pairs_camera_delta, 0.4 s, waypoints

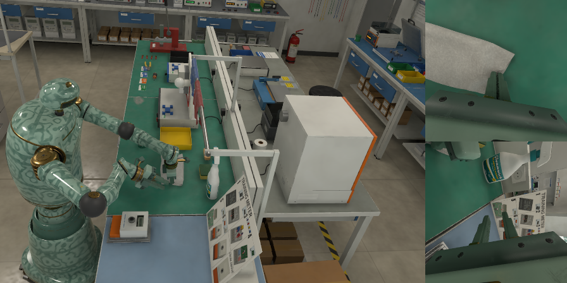R -224 200 1641, 81 41 42, 58 -69 -44, 27. L -215 209 1889, -4 74 67, 11 67 -73, 2. Base. Camera 2107, 9 -81 -58

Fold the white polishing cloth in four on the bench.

R: position x=+0 y=+0 z=+0 | L: position x=+0 y=-3 z=-1 rotation rx=-0.2 ry=-0.1 rz=+0.2 grip=-2 | base forward=+0 left=+0 turn_left=+0.0
